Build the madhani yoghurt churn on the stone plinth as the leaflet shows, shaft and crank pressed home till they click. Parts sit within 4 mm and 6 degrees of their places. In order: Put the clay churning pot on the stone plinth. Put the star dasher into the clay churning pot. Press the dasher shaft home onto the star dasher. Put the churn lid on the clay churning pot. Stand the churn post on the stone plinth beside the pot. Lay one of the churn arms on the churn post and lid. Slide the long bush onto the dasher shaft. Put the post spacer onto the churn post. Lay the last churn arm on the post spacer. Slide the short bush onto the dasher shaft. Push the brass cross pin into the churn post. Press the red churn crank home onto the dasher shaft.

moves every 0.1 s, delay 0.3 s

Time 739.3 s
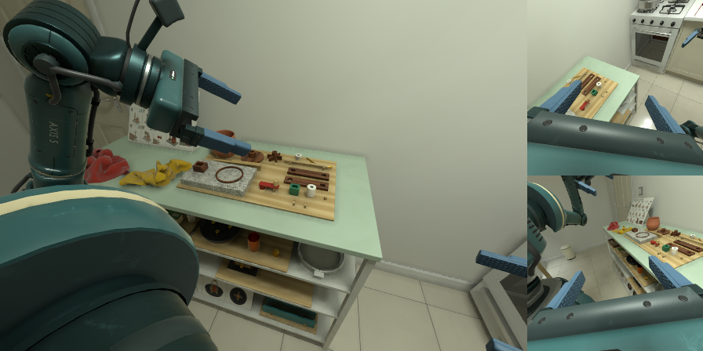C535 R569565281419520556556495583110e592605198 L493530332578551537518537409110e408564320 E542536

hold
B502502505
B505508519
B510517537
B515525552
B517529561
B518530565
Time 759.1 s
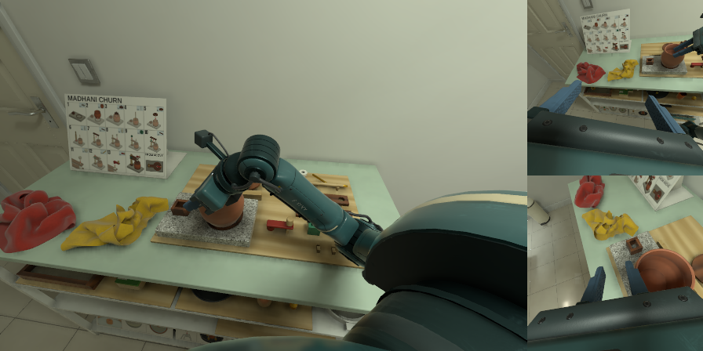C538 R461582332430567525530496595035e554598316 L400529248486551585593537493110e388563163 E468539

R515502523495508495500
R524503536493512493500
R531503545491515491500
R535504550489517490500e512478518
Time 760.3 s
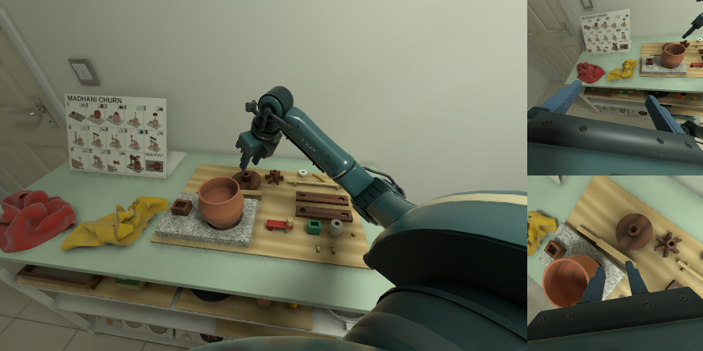C538 R494590379473593524577506563035e562578330 L400529248486551585593537493110e388563163 E468539

R527527539492514491500
R521521531494511493500
R514515521496507495500
R507508511
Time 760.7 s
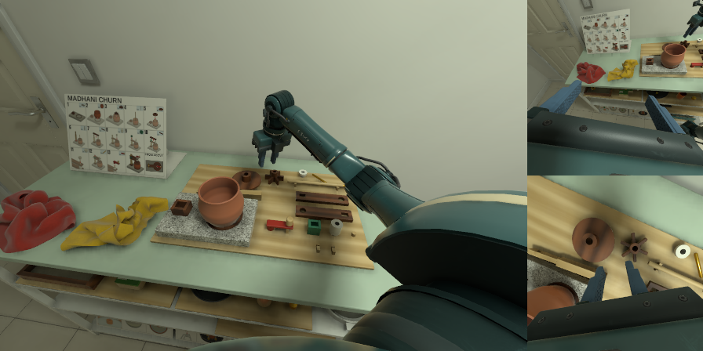C538 R507602398490598514590503543035e557572334 L400529248486551585593537493110e388563163 E468539

R502503504500501499500
hold
hold
hold
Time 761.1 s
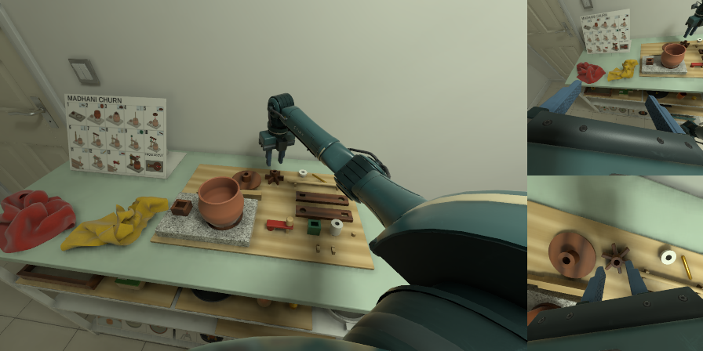C538 R511606404495599511593501537035e553569336 L400529248486551585593537493110e388563163 E468539

hold
R501511499501500500500
R501523499501499500500
R501527499
R500523500e497511495
R500515500
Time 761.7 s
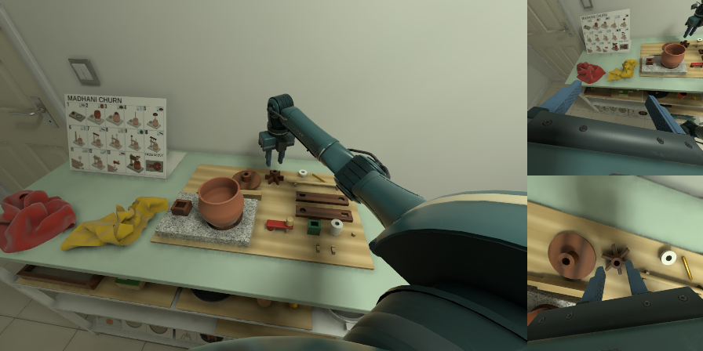C538 R511609403495599512593500537035e554571335 L400529248486551585593537493110e388563163 E468539

R500508500
hold
hold
R500500500500500499464
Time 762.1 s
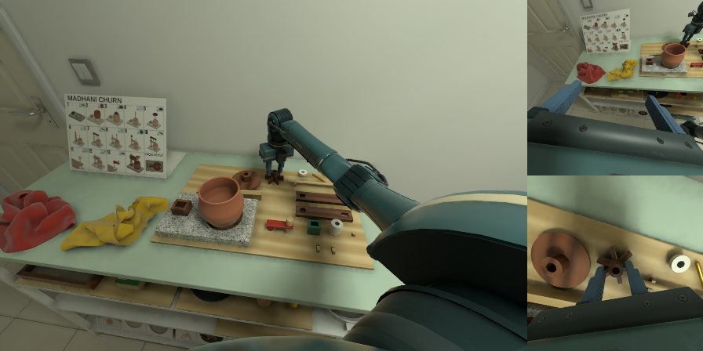C538 R511618403495599512592500538035e553574333 L400529248486551585593537493110e388562163 E468539

hold
hold
hold
hold
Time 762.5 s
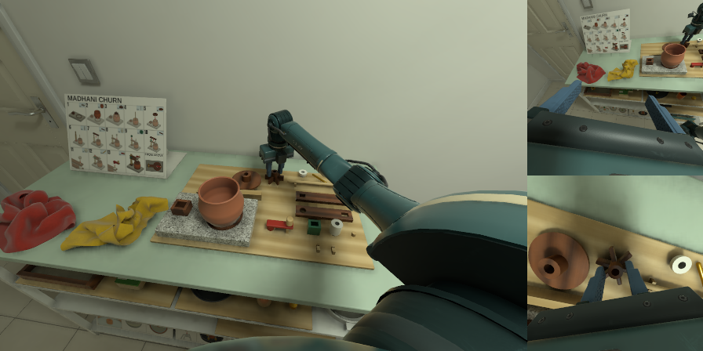C538 R511618404496599512592499538030e553574333 L400529248486551585593537493110e388562163 E468539

hold
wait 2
R500487500
R498472497500499500500
R489460486500491501500
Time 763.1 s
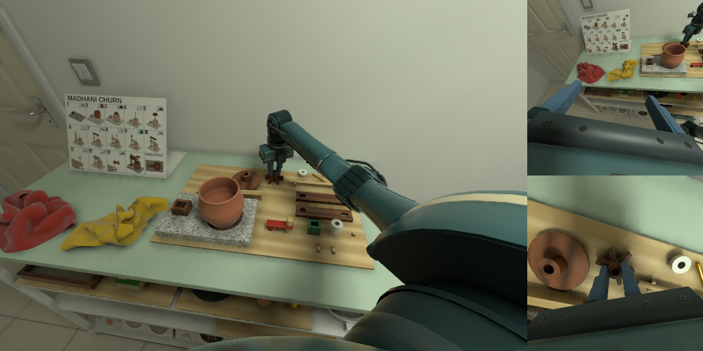C538 R511618404496599512593499538022e553574333 L400529248486551585593537493110e388562163 E468539

R478456472500483501500
R470456463500478500500e507487505
R467457459500475500500e508476509
R467457458499474500500e505468511
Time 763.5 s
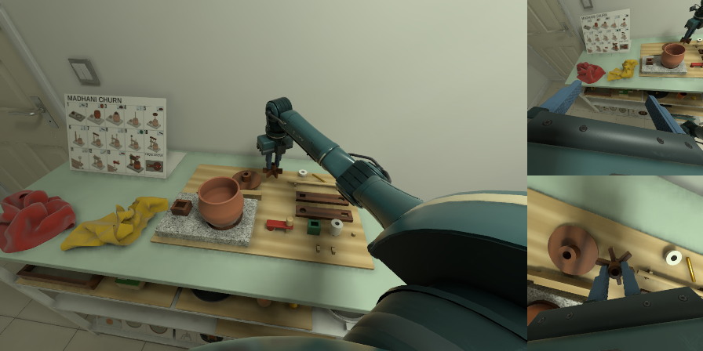C538 R506603397494599512587500549022e554572334 L400529248486551585593537493110e388562163 E468539

R466458457498474500500e500464511
R464464454499473500500e497464510
R462473452499471500500e493466508
R462488451499471500500e489477505
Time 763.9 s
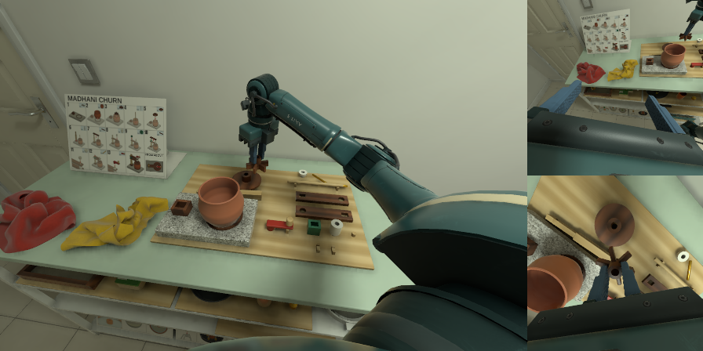C538 R492585380491599509564499577022e557560338 L400529248486551585593537493110e388563163 E468539

R464500453498472501500
R471507462498478501500
R479508474499485500500
R489505487500492500500
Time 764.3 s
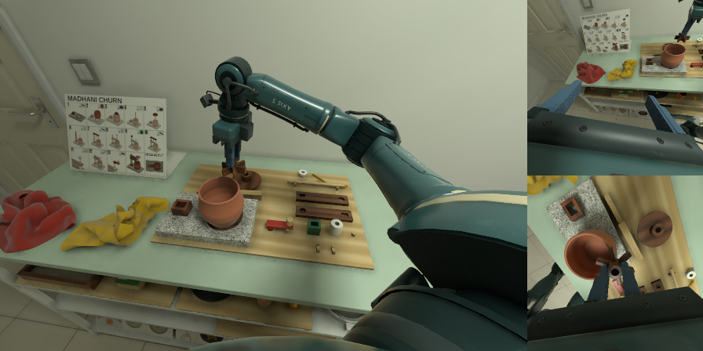C538 R477579360488599504527500596022e552551341 L400529248486551585593537493110e388563163 E468539

hold
R500500500
hold
R500502500
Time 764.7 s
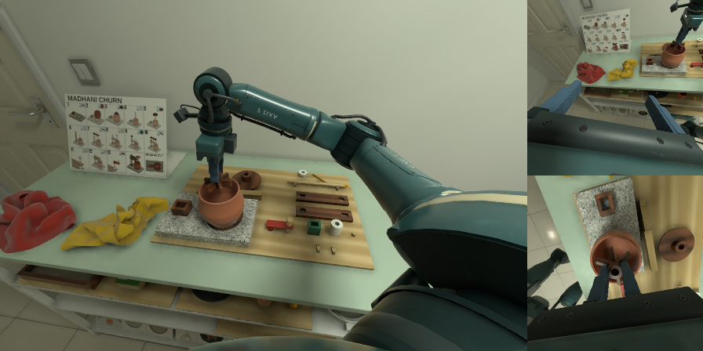C538 R471581353488599501513500599022e548552341 L400529248486551585593537493110e388563163 E468539

R500508500500499500500
R500517500501499500500
R500526501
R500532500
R500535500
